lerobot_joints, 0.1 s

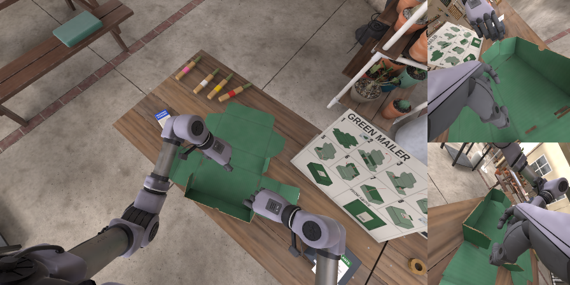R joints -17 15 119 -126 79 97, 310 -115 106, 26 8 -96, 8 99 10, 19, tips 16 22 109, 23 70 110, 5 43 75, -11 40 67, -27 38 59. L joints 10 -2 92 -145 104 91, 407 62 90, 2 2 -100, 13 99 2, 34, tips 15 -12 113, 24 -80 114, 5 -44 75, -11 -40 67, -27 -38 59. Torso joints 683. Base. Camera 213 17 811, 34 11 -93, 31 -95 0
{"right_j1.pos": -17.0, "right_j2.pos": 15.0, "right_j3.pos": 118.7, "right_j4.pos": -126.2, "right_j5.pos": 78.6, "right_j6.pos": 97.3, "right_grip.pos": 20, "right_thumb_x.pos": 15.8, "right_thumb_y.pos": 22.1, "right_thumb_z.pos": 108.8, "right_index_x.pos": 23.0, "right_index_y.pos": 69.5, "right_index_z.pos": 109.6, "right_middle_x.pos": 5.0, "right_middle_y.pos": 43.3, "right_middle_z.pos": 74.5, "right_ring_x.pos": -11.3, "right_ring_y.pos": 40.0, "right_ring_z.pos": 66.5, "right_little_x.pos": -27.1, "right_little_y.pos": 37.8, "right_little_z.pos": 59.3, "left_j1.pos": 10.3, "left_j2.pos": -1.9, "left_j3.pos": 92.4, "left_j4.pos": -145.4, "left_j5.pos": 103.8, "left_j6.pos": 90.7, "left_grip.pos": 36, "left_thumb_x.pos": 15.2, "left_thumb_y.pos": -12.2, "left_thumb_z.pos": 113.2, "left_index_x.pos": 23.8, "left_index_y.pos": -79.5, "left_index_z.pos": 113.9, "left_middle_x.pos": 5.0, "left_middle_y.pos": -43.7, "left_middle_z.pos": 74.6, "left_ring_x.pos": -11.3, "left_ring_y.pos": -40.2, "left_ring_z.pos": 66.6, "left_little_x.pos": -27.0, "left_little_y.pos": -37.6, "left_little_z.pos": 59.4, "t1.pos": 683.5, "forward.pos": 0.0, "left.pos": 0.0, "turn_left.pos": 0.0}

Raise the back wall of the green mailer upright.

{"right_j1.pos": -17.2, "right_j2.pos": 12.0, "right_j3.pos": 119.2, "right_j4.pos": -133.9, "right_j5.pos": 79.8, "right_j6.pos": 93.2, "right_grip.pos": 18, "right_thumb_x.pos": 15.8, "right_thumb_y.pos": 25.1, "right_thumb_z.pos": 107.8, "right_index_x.pos": 22.9, "right_index_y.pos": 65.5, "right_index_z.pos": 108.6, "right_middle_x.pos": 5.0, "right_middle_y.pos": 44.0, "right_middle_z.pos": 74.3, "right_ring_x.pos": -11.3, "right_ring_y.pos": 40.0, "right_ring_z.pos": 64.5, "right_little_x.pos": -27.1, "right_little_y.pos": 37.8, "right_little_z.pos": 58.3, "left_j1.pos": 14.2, "left_j2.pos": 2.9, "left_j3.pos": 87.5, "left_j4.pos": -140.4, "left_j5.pos": 99.5, "left_j6.pos": 90.1, "left_grip.pos": 22, "left_thumb_x.pos": 15.2, "left_thumb_y.pos": -23.2, "left_thumb_z.pos": 108.2, "left_index_x.pos": 22.8, "left_index_y.pos": -69.5, "left_index_z.pos": 109.9, "left_middle_x.pos": 5.0, "left_middle_y.pos": -43.7, "left_middle_z.pos": 74.7, "left_ring_x.pos": -11.3, "left_ring_y.pos": -39.4, "left_ring_z.pos": 66.2, "left_little_x.pos": -27.1, "left_little_y.pos": -37.8, "left_little_z.pos": 60.0, "t1.pos": 683.6, "forward.pos": 0.1, "left.pos": 0.2, "turn_left.pos": 0.0}
